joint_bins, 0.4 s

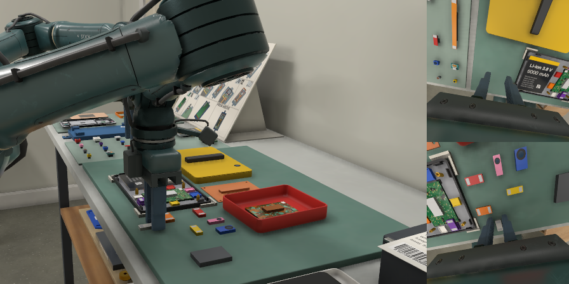R joints 114 29 -112 122 -77 72 -94, 343 -81 26, 0 0 -100, 1 -100 0, 19. L joints 111 58 -101 116 -77 91 -123, 399 241 84, 0 0 -100, 0 -100 0, 32. Torso joints 244. Base. Camera 118 -780 341, 41 88 -25, 91 -42 2

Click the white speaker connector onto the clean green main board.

128 128 128 128 128 128 128 0 128 128 128 128 128 128 128 74 128 128 128 128
